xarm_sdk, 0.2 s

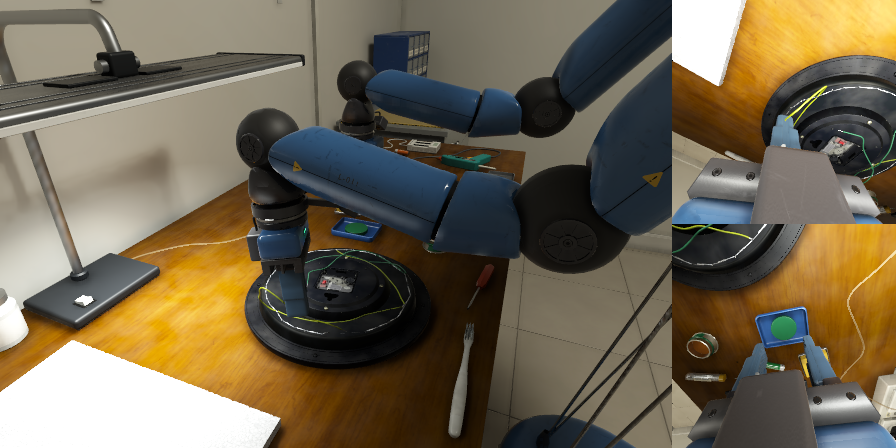R 611 -135 88, 0 0 -100, 100 -1 0, 53. L 557 216 74, -13 6 -99, 37 -92 -10, 0. Camera 319 600 428, 37 -81 -46, -91 -41 -2
right.set_servo_cartesian([610.8, -135.4, 88.3, -180.0, 0.0, 89.5])
right.set_gripper_position(483)
left.set_servo_cartesian([556.5, 216.0, 73.6, -174.0, 5.9, 22.7])
left.set_gripper_position(0)

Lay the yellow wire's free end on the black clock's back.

right.set_servo_cartesian([610.9, -135.4, 88.3, -180.0, 0.0, 89.5])
left.set_servo_cartesian([552.6, 197.1, 73.3, -172.8, 3.7, 40.3])
